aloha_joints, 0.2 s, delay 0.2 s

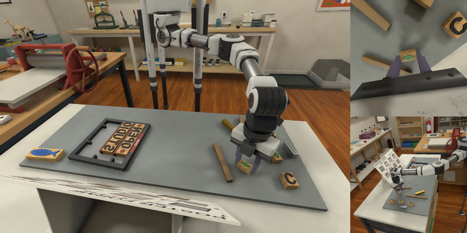R joints -61 88 94 58 89 86 38, 805 345 43, 0 0 -100, 59 81 0, 41. Torso joints 646. Base. Camera 1160 203 469, -79 -16 -59, -17 98 -4
[-1.056, 1.542, 1.643, 1.018, 1.559, 1.494, 0.671, 0.37, 0.646, 0.000, 0.000, 0.000]

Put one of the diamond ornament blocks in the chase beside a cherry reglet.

[-1.090, 1.612, 1.607, 1.129, 1.520, 1.555, 0.573, 0.30, 0.646, 0.000, 0.000, 0.000]
